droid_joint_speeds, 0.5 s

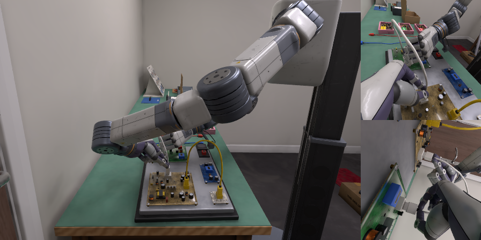R joints 21 -4 -70 78 -30 -29 -20, 477 239 84, 89 10 -44, -9 99 4, 0, tips 16 35 107, 20 49 108, 7 45 66, -10 41 59, -21 41 53. L joints 40 52 -59 56 121 -95 -64, 406 355 88, -67 -24 -71, -33 94 0, 0, tips 16 -37 126, 17 -53 126, 6 -44 67, -10 -41 59, -21 -41 54. Torso joints 791. Base. Camera 162 975 442, 29 -91 -30, -95 -31 3

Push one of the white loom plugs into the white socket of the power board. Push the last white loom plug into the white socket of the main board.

[0.15, 0.05, -0.18, 0.04, 0.14, -0.14, 0.18, 1.00, 0.000, 0.006, -0.004, 0.000, -0.005, -0.004, 0.000, 0.000, -0.003, 0.000, 0.002, -0.002, -0.001, 0.001, -0.003, -0.01, -0.05, -0.01, -0.12, -0.02, -0.01, -0.08, 1.00, 0.000, -0.011, -0.004, 0.001, 0.010, -0.004, 0.000, -0.001, -0.004, -0.002, -0.002, -0.003, -0.001, -0.002, -0.005, 0.000, 0.000, 0.000, 0.000]
